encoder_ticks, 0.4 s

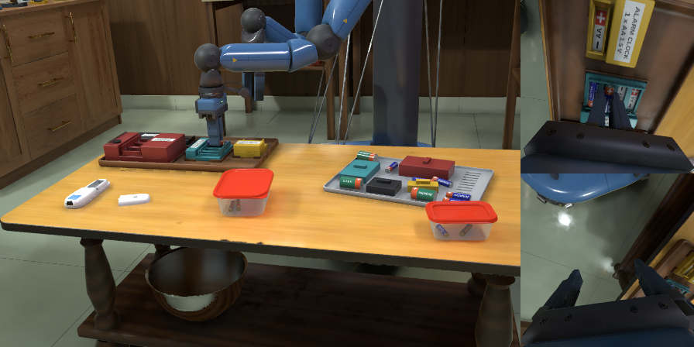R joints -24 -3 122 0 -112 31, 389 -78 106, 11 5 -99, 12 99 6, 94. L joints -13 30 65 0 -95 -33, 601 96 45, 0 -1 -100, 71 70 0, 13. Torso joints 358. Base. Camera 1176 1468 505, -43 -83 -36, -88 48 -6
1775,2010,3437,2048,774,2404,94,1902,2390,2788,2052,969,1677,13,358,0,0,2048

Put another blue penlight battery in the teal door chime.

1775,2010,3437,2048,774,2404,94,1902,2391,2783,2052,973,1677,28,358,0,0,2048
